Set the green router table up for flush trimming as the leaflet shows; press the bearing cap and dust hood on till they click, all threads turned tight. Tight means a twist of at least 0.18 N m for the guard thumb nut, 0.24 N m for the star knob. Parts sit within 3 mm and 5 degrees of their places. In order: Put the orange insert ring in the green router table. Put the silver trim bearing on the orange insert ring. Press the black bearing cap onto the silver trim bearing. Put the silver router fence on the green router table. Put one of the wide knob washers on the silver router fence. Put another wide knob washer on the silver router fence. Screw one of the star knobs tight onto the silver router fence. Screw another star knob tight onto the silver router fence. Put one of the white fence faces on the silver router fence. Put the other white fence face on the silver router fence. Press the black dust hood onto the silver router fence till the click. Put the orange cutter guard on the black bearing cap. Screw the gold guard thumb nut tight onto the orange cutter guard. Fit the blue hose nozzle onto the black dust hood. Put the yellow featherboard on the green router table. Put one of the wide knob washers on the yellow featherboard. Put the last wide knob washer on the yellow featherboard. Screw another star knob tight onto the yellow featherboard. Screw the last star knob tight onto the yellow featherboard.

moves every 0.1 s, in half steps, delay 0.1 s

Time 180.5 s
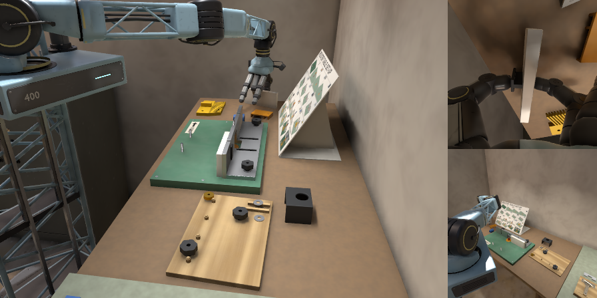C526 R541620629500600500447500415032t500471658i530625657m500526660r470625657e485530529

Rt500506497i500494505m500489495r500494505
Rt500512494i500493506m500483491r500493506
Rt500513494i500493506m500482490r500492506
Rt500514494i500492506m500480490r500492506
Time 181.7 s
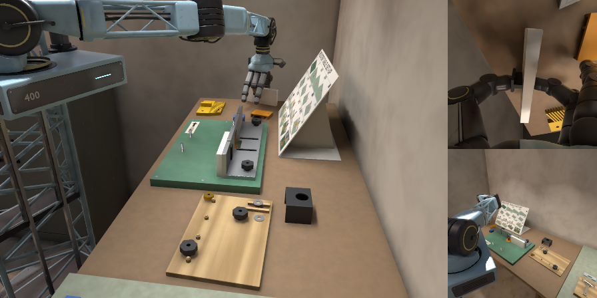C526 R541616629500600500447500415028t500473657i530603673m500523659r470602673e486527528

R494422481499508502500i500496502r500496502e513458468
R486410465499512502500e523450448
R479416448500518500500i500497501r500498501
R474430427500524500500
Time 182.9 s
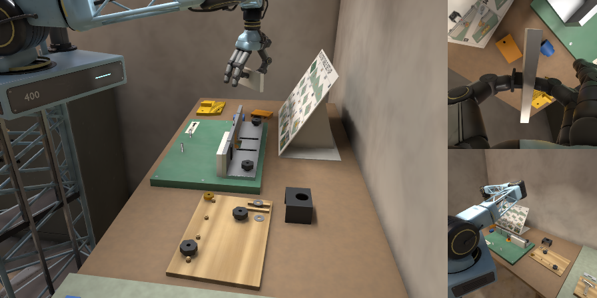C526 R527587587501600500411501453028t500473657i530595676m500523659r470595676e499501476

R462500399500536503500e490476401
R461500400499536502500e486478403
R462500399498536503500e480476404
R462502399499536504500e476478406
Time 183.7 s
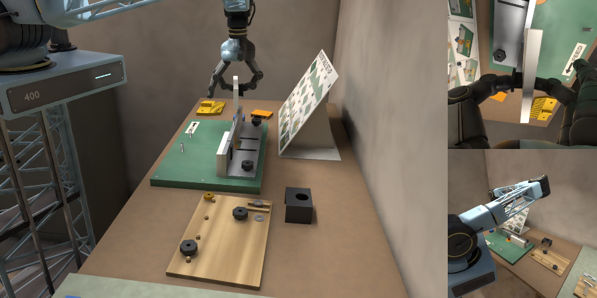C526 R512588545501600500400501505028t500473657i530595676m500523659r470595676e492491434

R489546467
R496542492
hold
R500502500
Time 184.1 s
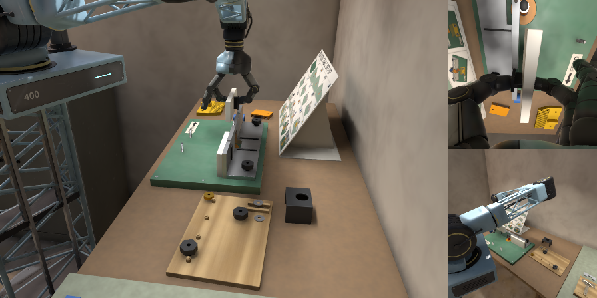C526 R509597536500600500401500515028t500473657i530595676m500523659r470595676e490493427

hold
hold
hold
hold
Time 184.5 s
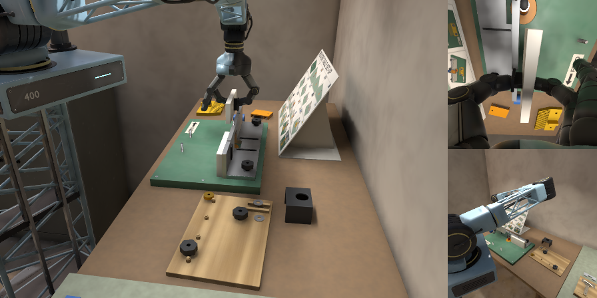C526 R509597536499600500401499515028t500473657i530595676m500523659r470595676e490493428

hold
R501500498501500498500
R504500498504500498500
R507500497506500499500
R507502497506500499500
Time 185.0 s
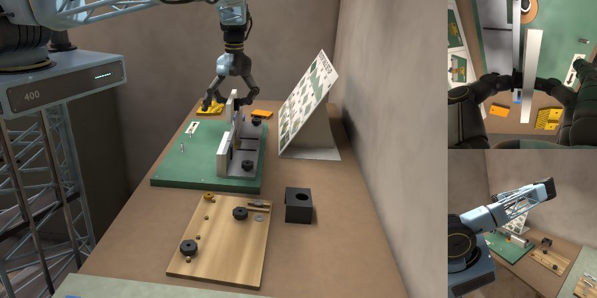C526 R509597536500600502401500515028t500473657i530595676m500523659r470595676e490493427

R508504499506500499500
R506506499506500499500
R504508498504500501500
R501508498e500516493
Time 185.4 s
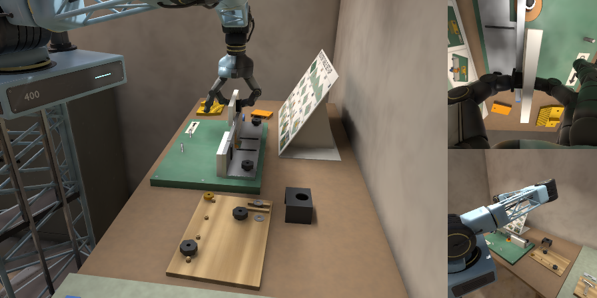C526 R511598536501600505401500515028t500473657i530595676m500523659r470595676e489495424

R501506498
R499504494
R499504494497500500500
R500506500492500501500
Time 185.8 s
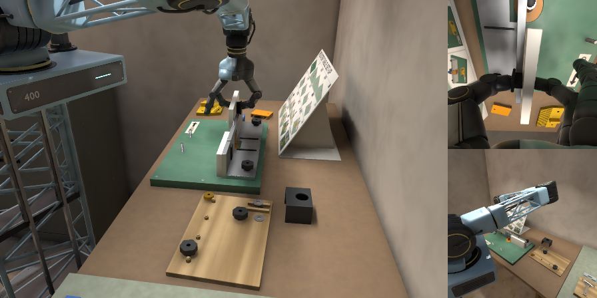C526 R511600535500600506401499515028t500473657i530595676m500523659r470595676e489497423

R501508506489500502500
R499512504492500501500
R499510502494500501500
R500508500t500512495m500479489
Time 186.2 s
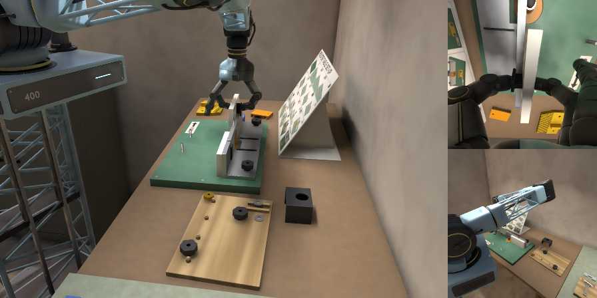C526 R511602536499600500401499515028t500473657i530595676m500524660r470595676e491496428

R500510500
R500512500
R500510500
R500508500
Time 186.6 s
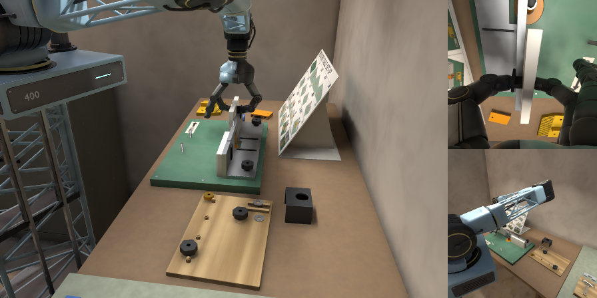C526 R511604536499600499401499515028t500473657i530595676m500524659r470595676e492497429

R498508499e501510496
R498510499
R500510500
R500510500
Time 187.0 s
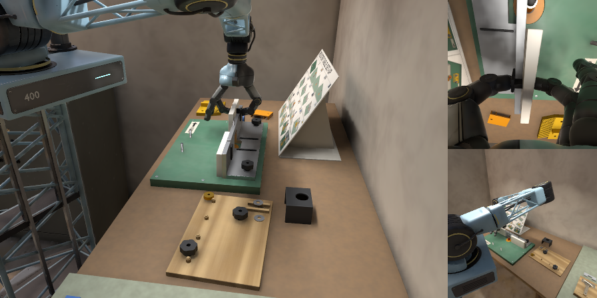C526 R511606536499600499401499515028t500473657i530595676m500524659r470595676e492499429

R500510500
R500510500
R500508500
R498508499
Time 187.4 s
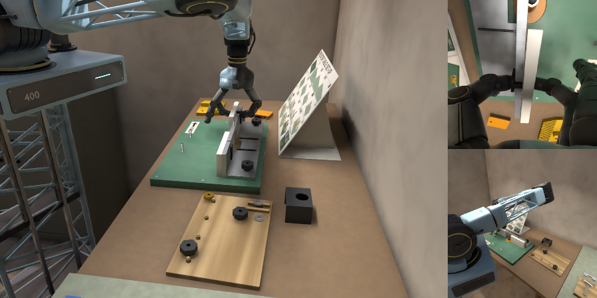C526 R511609536499600499401499515028t500473657i530595676m500524659r470595676e492500430

R498510499
R500510500
R500510500
R498510499e501510496
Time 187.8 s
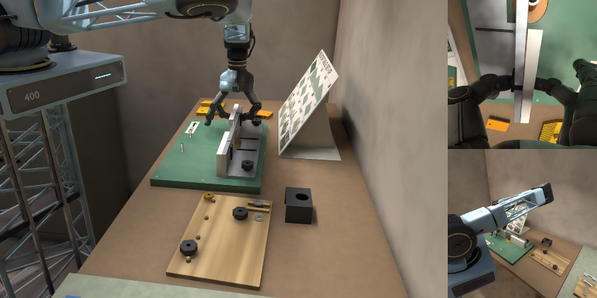C526 R511611536499600499401499515028t500473657i530595676m500524659r470595676e493501430

R498510499e502516497
R501508498e501510498
R501506498
hold
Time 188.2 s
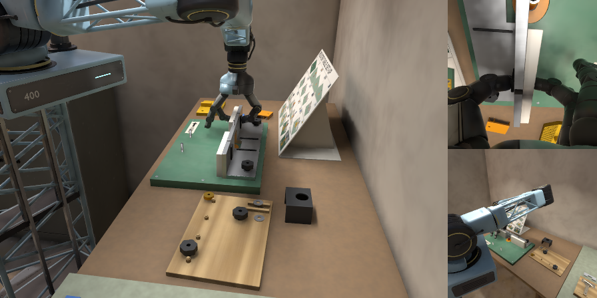C526 R511613536499600499401499515028t500473657i530595676m500524659r470595676e493503430

R500500500
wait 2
Rt500506498m500488495
Rt500500499m500499500
Rt500499500m500500501
Rm500501500
Rt500499500
Rm500501499
Rt500495500i500502499m500504499r500502499
Rt500493501i500514492m500507500r500516492
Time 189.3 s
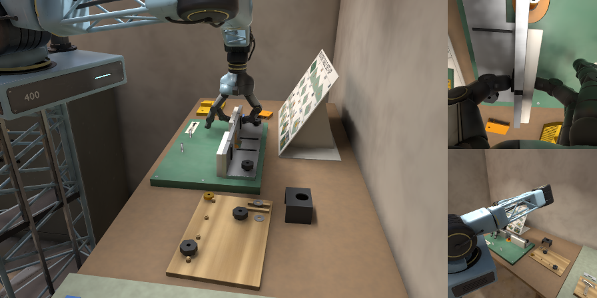C526 R511613536499600499401499515033t500470657i530595676m500526660r470595676e493504430

Rt500493500i500520489m500507500r500519489
Rt500498500i500518489m500504500r500518489
Ri500513491m500501500r500512491
Ri500511492r500512491
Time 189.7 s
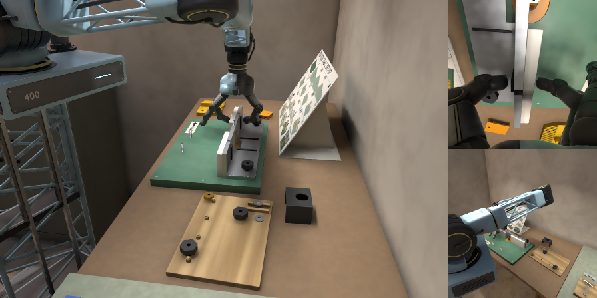C526 R511613536499600499401499515045t500465657i530614665m500533660r470614666e493504430

Rr500509493
Ri500506495r500506495
R498498499
R498494499r500501499
